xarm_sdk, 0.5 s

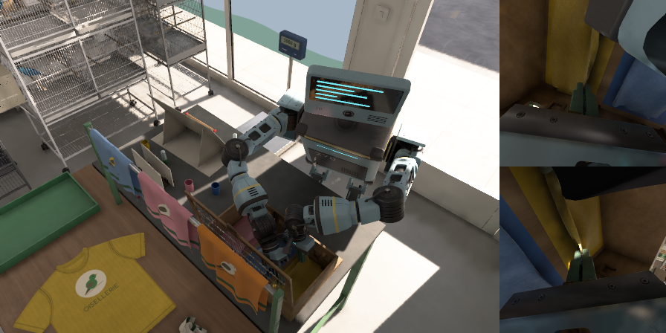R 677 -1 38, 42 56 -72, 20 71 67, 2. L 561 32 42, 7 26 -96, -26 -93 -27, 2. Base. Camera 1262 180 1242, -62 -33 -72, -47 88 0
right.set_servo_cartesian([676.9, -0.9, 37.8, 136.8, 10.8, 154.0])
right.set_gripper_position(17)
left.set_servo_cartesian([560.7, 32.4, 42.1, -164.3, 0.0, -15.6])
left.set_gripper_position(16)
base.move(0.0, 0.0, 0.0)

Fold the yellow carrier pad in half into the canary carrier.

right.set_servo_cartesian([674.3, -10.4, 33.0, 136.7, 10.8, 154.0])
right.set_gripper_position(0)
left.set_servo_cartesian([557.7, 23.6, 36.2, -164.3, 0.0, -15.6])
left.set_gripper_position(0)
